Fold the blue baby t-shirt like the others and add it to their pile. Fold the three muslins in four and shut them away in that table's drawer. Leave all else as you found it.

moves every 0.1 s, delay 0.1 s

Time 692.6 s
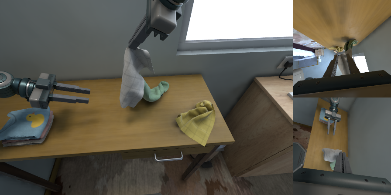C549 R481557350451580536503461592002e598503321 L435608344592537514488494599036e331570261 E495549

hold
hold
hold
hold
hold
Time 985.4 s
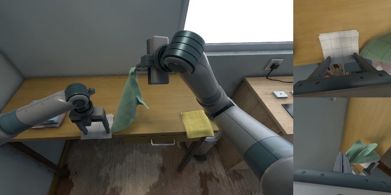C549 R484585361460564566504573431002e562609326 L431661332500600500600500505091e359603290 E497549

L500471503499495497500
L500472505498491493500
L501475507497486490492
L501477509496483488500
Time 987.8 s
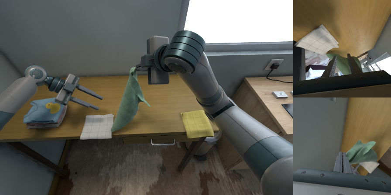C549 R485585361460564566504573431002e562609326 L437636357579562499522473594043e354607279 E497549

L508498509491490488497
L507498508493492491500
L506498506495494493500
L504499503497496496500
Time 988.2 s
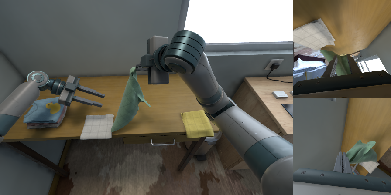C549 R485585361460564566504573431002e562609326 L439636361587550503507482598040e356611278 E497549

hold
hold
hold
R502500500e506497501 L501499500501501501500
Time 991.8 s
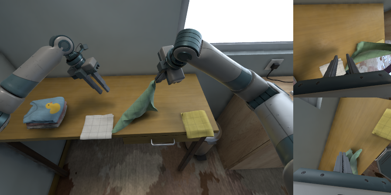C549 R505612371477587543530548418002e593592326 L440632373539592497591460490034e368593306 E497549

R512509494495502498500e511490499 L504497503510520508500
R512509494495502498500e510493498 L505497503510520508500
R511508494496501498500 L504498503509519508500
R508505496 L503499502506514506500
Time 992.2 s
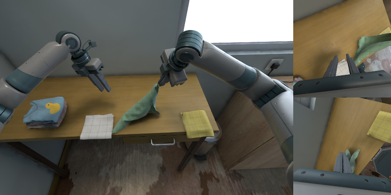C549 R509615369480590538529543415002e597590325 L441631374530595500589472464034e370590309 E497549

R504502497
hold
hold
hold
hold
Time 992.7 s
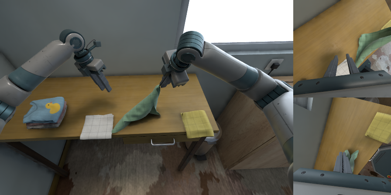C549 R510616368481591537530541414002e598589325 L442631375526597501586477455034e372589311 E497549

hold
L499499499
hold
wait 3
R504502496499501499500 L502499500502507502500
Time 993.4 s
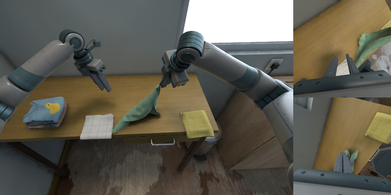C549 R510616368481591537530541414002e598589325 L441631375526596501586477455034e372589311 E497549

R507505494497502499500 L504499501503515503500
R510508491496503499500 L505499502504520504500
R511508490496504500500e509497496 L506499503504522504500
R511508488496504500500e511494496 L506499503504522504500
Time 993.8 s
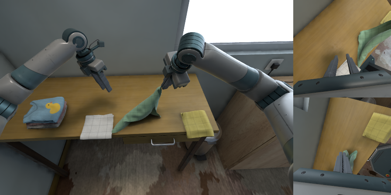C549 R512618367483592534528538412002e599590324 L442631376523597500578481440034e373588313 E497549

R511508487496503499500e512492497 L507498503503523504500
R510508486496503499500e510497496 L507499503503522504500
R510508485495503499500e507500496 L508499503504522504500
R510507484495503499500 L507499503504522504500
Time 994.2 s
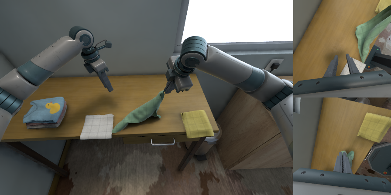C549 R516621363485594531525534409002e603588323 L445631377518598498560487421034e377586316 E497549

R510507483495503499500 L508499502504522504500
R509506483496503499500e507500496 L508498502504522504500
R508505484496504499500e508496497 L508498502504522504500
R508505484496504499500e508492498 L509499501504523504500
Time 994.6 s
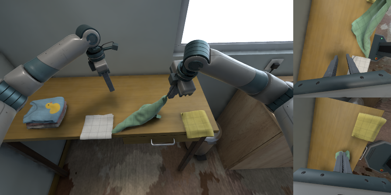C549 R519624357487596526521529407002e605588321 L447631378513599498538493408034e381584319 E497549

R507505484495504499500e509493498 L510499501504523504500
R506504484496503499500e507496498 L510499500503522504500
R505503485496503499500e504497499 L509499500503521503500
R504503485496503500500e504497498 L509499500502520502500
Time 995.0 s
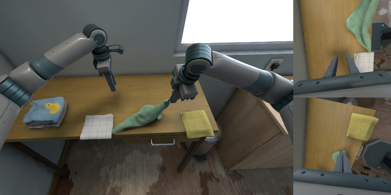C549 R521626352489597522518524405002e608586320 L450631379508600499512498401034e384582321 E497549

R504502486497503500500e506495498 L510500500502519502500
R504502486497503500500e505493499 L511499500501518502500
R504502486497502499500e505492500 L511500500501518502500
R504502486497502499500e503494500 L511500499501518501500
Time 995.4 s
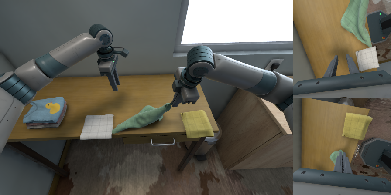C549 R523627348490598519514520403002e610584320 L454631379506600499489500401034e387580324 E497549

R503502486497503499500 L512500499501518501500
R503502486 L512501499501518501500
R503502487498503500500 L512501500501517501500
R503502487498503500500 L512501500501517501500
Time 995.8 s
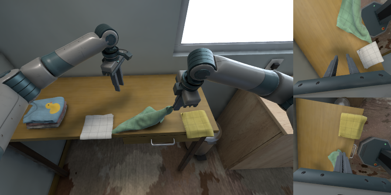C549 R524628343491598516512517402002e611583319 L458631379504600499468501405034e391579325 E497549

R502501488497503500500 L512500500501516501500
R502501488 L511501500500515501500
R501500489498502499500 L511501499500514501500
R501500489498502499500e501497501 L511501499500513501500
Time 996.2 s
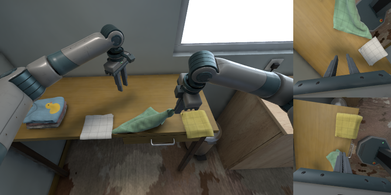C549 R525629340492599514508515401002e611584318 L462632380503600499451500413034e394578327 E497549

R500500490e501493502 L510500499501512501500
R500500491498502500500e503491501 L508501500501511501500
R500500492e503491501 L508501499501510501500
R500499493e502493501 L507501499501509501500
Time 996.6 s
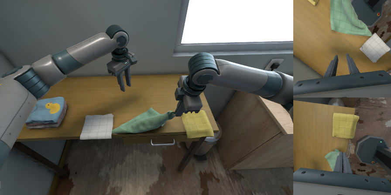C549 R525629337493599512506513401002e612582319 L465633380501600499439500421034e398578328 E497549

R500499493499501500500 L507500499500508501500
R500499494499501500500 L505500499500507500500
R500499495499501500500 L505500499500506500500
hold
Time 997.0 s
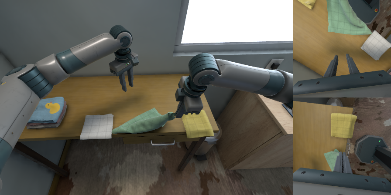C549 R525629335493599511505512401002e612580319 L468633380500600499431500427034e400577329 E497549

hold
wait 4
R498499498 L499498499
hold
hold
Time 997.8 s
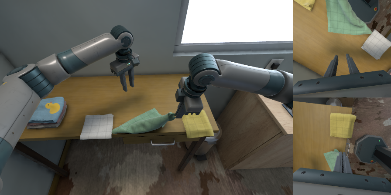C549 R525629334493599511505511401002e612580319 L468633380500600500430500429034e401577330 E497549

hold
hold
L508500495500502500500
L519502490500503500500
L531505485500505500500
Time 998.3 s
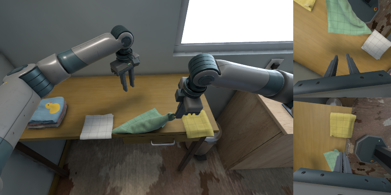C549 R525629334493599511505511401002e612580319 L470633379500600499429500430034e401577330 E497549

L538509482500506500500e525505505
L541512480500508500500
L539516480500508500500
R499499499 L537519480500507500500
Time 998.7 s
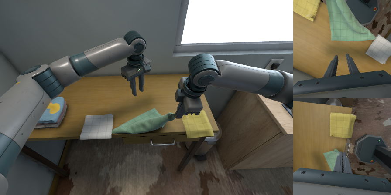C549 R525629334493599511505511401002e612580319 L482637374500600499424499435034e408579331 E497549

L533522481501507499500
L530526482501506499500
L527530482500506499500
L522531484500505500500
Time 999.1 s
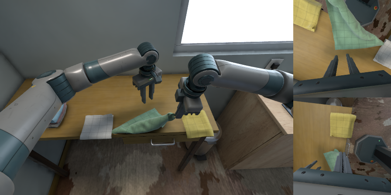C549 R525629334493599511505511401002e612580319 L494645368500600500419500442034e416584331 E497549

L517527487500504500500
L509517492
L504508496
hold
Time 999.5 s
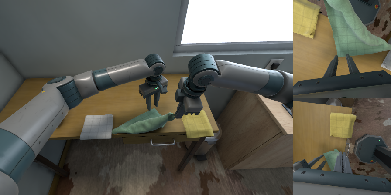C549 R525629334493599511505511401002e612580319 L499653364500600500416500445034e421589330 E497549

hold
hold
L498505499
L498512498
L497517498
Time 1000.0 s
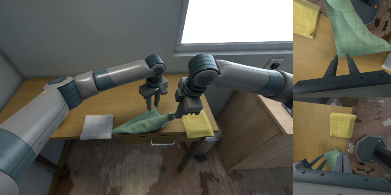C549 R525629334493599511505511401002e612580319 L500654364500600500416500445034e422590330 E497549

L497518498
L498516499
L499513499
L499508499
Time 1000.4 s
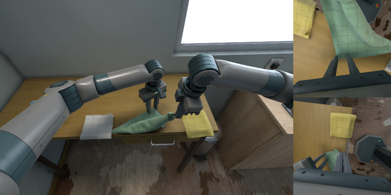C549 R525629334493599511505511401002e612580319 L499660364500600500416500445034e421593329 E497549

L499503499500500500494
hold
L498501498500500500490
hold
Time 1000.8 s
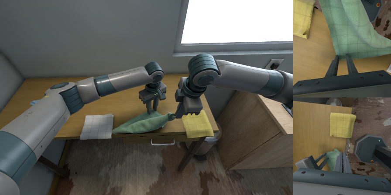C549 R525629334493599511505511401002e612580319 L499662364500600499416500445029e422594328 E497549

L498500498500500500493
L497500498
L497500498500500500497
hold
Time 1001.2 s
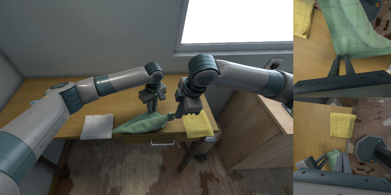C549 R525629334493599511505511401002e612580319 L499662364500600500416500445018e421594328 E497549

L498500498500500500495
L498500497
L497500497500500500495
L497500497500500500495
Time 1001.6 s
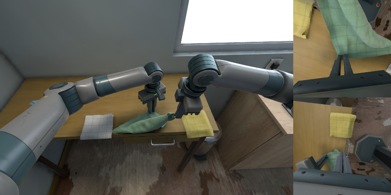C549 R525629334493599511505511401002e612580319 L498662363500600500416500445011e421594328 E497549

L497500498500500500495
L497500498
hold
hold
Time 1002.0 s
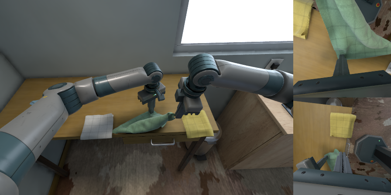C549 R525629334493599511505511401002e612580319 L498662363500600500416500445000e420594328 E497549

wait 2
L499497499
L499493499500500500520
L499490499
L499489499500500500531
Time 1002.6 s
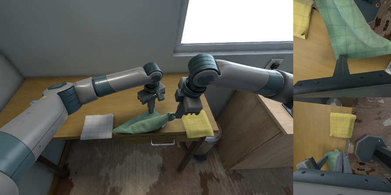C549 R525629334493599511505511401002e612580319 L498662363500600499416500445010e420594328 E497549

L499490499
L499493499
L499495499
hold
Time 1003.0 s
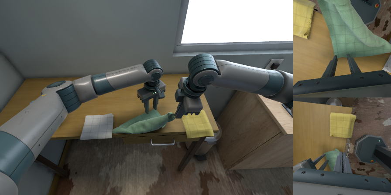C549 R525629334493599511505511401002e612580319 L497659363500600499416500445041e420593329 E497549

hold
hold
L500502497
L500505496
L500508496
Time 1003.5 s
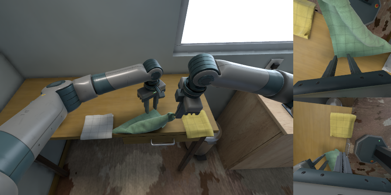C549 R525629334493599511505511401002e612580319 L497658363500600499416500445041e419592329 E497549

L500508497
L500508498
L500508499
L499506499
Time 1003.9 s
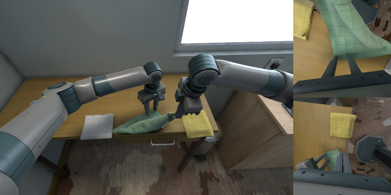C549 R525629334493599511505511401002e612580319 L498661362500600499416500445041e420594328 E497549

hold
L499502499500500500493
hold
L498502499
